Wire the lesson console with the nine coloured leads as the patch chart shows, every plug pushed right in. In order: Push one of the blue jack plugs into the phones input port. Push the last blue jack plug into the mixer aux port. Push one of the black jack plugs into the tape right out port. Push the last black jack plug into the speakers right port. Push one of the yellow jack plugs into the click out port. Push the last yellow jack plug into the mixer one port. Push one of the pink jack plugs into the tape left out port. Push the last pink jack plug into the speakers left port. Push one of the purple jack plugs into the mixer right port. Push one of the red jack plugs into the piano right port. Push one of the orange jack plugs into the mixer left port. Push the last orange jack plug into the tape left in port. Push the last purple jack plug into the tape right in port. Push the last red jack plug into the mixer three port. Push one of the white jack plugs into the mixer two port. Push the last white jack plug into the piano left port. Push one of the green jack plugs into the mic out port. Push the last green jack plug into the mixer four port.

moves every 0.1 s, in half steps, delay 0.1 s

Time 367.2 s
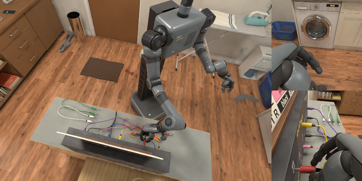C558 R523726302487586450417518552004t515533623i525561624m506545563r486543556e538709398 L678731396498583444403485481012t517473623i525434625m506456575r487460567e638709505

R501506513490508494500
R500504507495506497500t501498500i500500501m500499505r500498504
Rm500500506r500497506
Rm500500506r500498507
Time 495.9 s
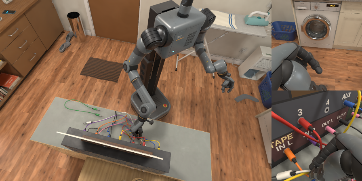C558 R516760314529584454407514467000t517539625i524552625m506544567r487540559e496708430 L677731396498583444403485481012t517473623i525434625m506456575r487460567e638709505

R498492503
R497484508m500501498r500501499
R494472513
R494464517r500501499
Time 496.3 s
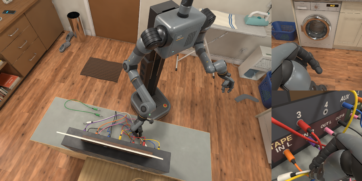C558 R515757315530584454407514466000t517539625i524552625m506545564r487542557e495708432 L677731396498583444403485481012t517473623i525434625m506456575r487460567e638709505

R497458524500498500500r500501499
R505456529500496500500e484488525
R511456535502494501500e481486530
R517458540500490500500e481484533
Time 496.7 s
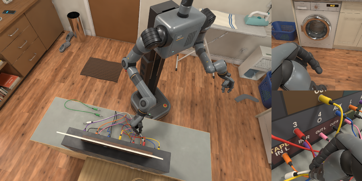C558 R516748322530584455408514464000t517539625i524552625m506545563r486543556e492705438 L677731396498583444403485481012t517473623i525434625m506456575r487460567e638709505

R523468538500482500500
R527482536500472500500
R531494534500466500500
R531500529500464500500
